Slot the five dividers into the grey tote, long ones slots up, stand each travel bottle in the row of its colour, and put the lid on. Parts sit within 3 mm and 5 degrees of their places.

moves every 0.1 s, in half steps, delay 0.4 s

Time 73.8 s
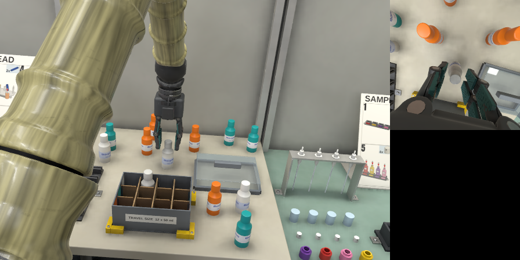C528 R487637482500600500600500496043e482496395

R500498500
hold
hold
hold
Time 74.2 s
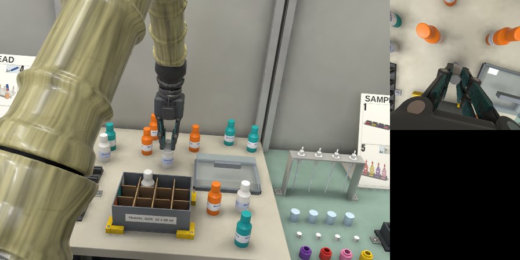C528 R487637482500600500600500496019e482496395

R498470499
R498438499
R499410496
R498398494
R499400482
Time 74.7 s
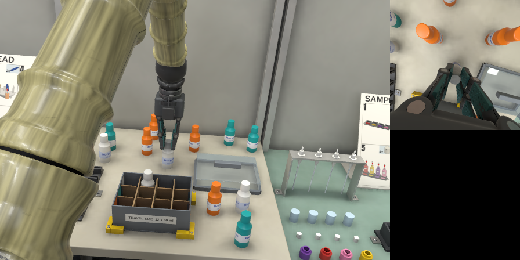C528 R488637482500600500600500496019e482496395

R501414460
R502448427
R501480402498498501500
R501496394e513456430
